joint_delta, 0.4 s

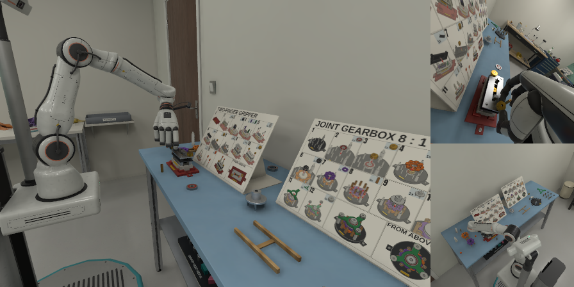R joints -18 13 106 -64 105 98, 510 10 73, -4 -3 -100, -27 -96 4, 5, tips 17 46 155, 32 82 157, 9 63 99, -14 59 88, -30 57 79. Torso joints 417. Base. Camera 232 -1001 387, 43 86 -26, 89 -45 -1

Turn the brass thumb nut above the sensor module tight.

R500502498500501499498t510498500i494501500m500500500l500500500 B500500500
